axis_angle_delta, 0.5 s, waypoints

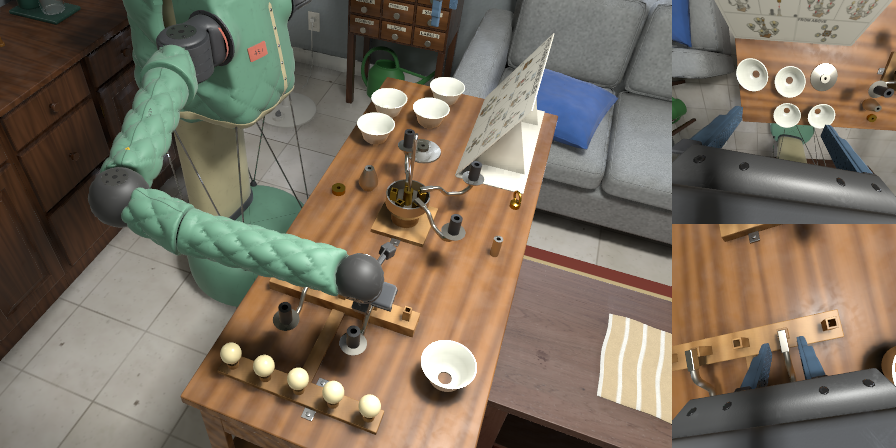R 808 -532 89, -8 46 -88, 99 16 0, 36. L 589 239 354, 0 0 -100, 0 -100 0, 110. Camera 1131 -1228 1101, -36 60 -72, 85 52 1

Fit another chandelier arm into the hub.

right position: 0.0 0.0 -1.5; rotation: 0.35 0.00 0.94 0.3
left position: 0.0 0.0 0.0; rotation: -0.77 -0.64 0.04 0.1
